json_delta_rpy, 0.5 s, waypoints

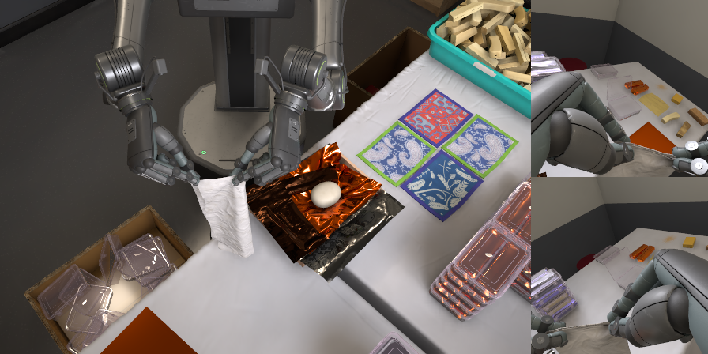R 852 -63 1097, 22 72 -66, 95 -30 0, 0, tips 14 50 148, 22 61 150, 8 54 74, -12 51 67, -26 49 60. L 851 29 1097, 28 -71 -64, -93 -37 1, 0, tips 18 -45 149, 20 -61 149, 8 -54 75, -12 -51 67, -26 -50 60. Camera 1337 61 1842, -55 2 -84, 1 100 2

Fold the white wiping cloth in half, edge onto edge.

{"right": {"position": {"x": 0.0, "y": -0.2, "z": 0.0}, "thumb": {"thumb_x": 5.2, "thumb_y": 15.1, "thumb_z": -4.9}, "index": {"index_x": 0.2, "index_y": -15.1, "index_z": -5.9}, "middle": {"middle_x": 0.0, "middle_y": 0.0, "middle_z": -0.1}, "ring": {"ring_x": -0.3, "ring_y": -0.6, "ring_z": 0.2}, "little": {"little_x": 0.6, "little_y": -0.2, "little_z": 0.1}}, "left": {"position": {"x": 0.0, "y": 0.1, "z": 0.0}, "thumb": {"thumb_x": 1.5, "thumb_y": -19.2, "thumb_z": -6.1}, "index": {"index_x": 2.9, "index_y": 16.2, "index_z": -5.6}, "middle": {"middle_x": 0.0, "middle_y": -0.1, "middle_z": 0.0}, "ring": {"ring_x": -0.7, "ring_y": -0.1, "ring_z": 0.3}, "little": {"little_x": 0.9, "little_y": 0.8, "little_z": 0.5}}}
